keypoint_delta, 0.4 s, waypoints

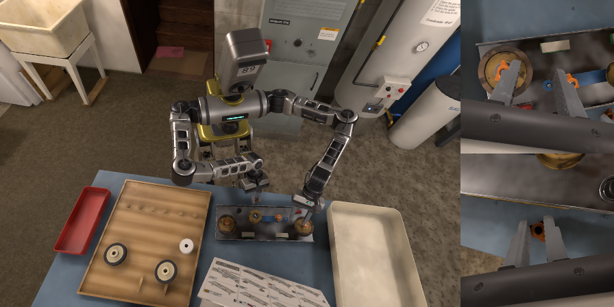R 169 995 418, 14 91 -40, -94 0 -33, 18. L 318 912 303, -19 87 -45, -93 -2 36, 42. Base. Camera 1014, 4 83 55, 100 -5 0

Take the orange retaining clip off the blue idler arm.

R500500500483501494516501506 L514497489536508484544506522 B500500500
